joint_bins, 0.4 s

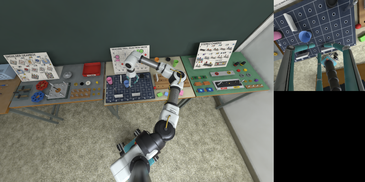R joints 89 62 -79 94 -91 98 20, 528 -323 166, 1 0 -100, -98 -19 -1, 39, tips 0 -25 199, 22 13 199, -22 13 199. Torso joints 346. Base. Head -36 62. Camera 65 -47 1032, 38 -27 -89, -59 -81 0

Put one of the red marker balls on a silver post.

122 170 132 137 131 126 107 57 128 128 128 128 128 128 128 128 128 128 128 128 128 128 128
